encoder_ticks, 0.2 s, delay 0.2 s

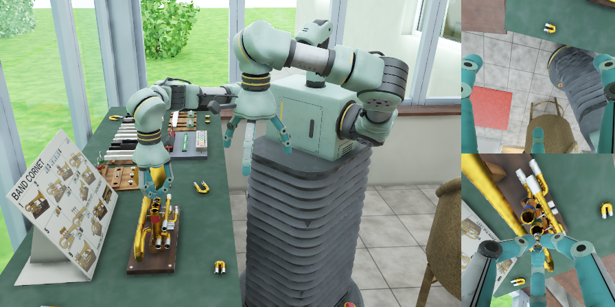R joints 101 17 -87 63 -128 125 106, 606 -113 189, 0 0 -100, 23 97 0, 9, tips 0 -13 146, 11 5 146, -10 6 146. L joints 129 24 -104 72 -104 130 -88, 516 153 361, 0 0 -100, 0 -100 0, 142, tips 0 82 147, 71 -41 147, -71 -41 147. Torso joints 263. Base. Camera 1134 663 735, -66 -62 -43, -69 73 0
3192,2237,1063,2760,595,3469,3257,9,0,-13,146,11,5,146,-10,6,146,3514,2316,869,2873,866,3523,1044,142,0,82,147,71,-41,147,-71,-41,147,263,0,0,2048

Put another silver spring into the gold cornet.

3171,2246,1068,2780,590,3452,3275,0,0,-5,143,2,-1,141,-2,0,141,3514,2316,869,2872,866,3523,1044,142,0,82,147,71,-41,147,-71,-41,147,263,0,0,2048
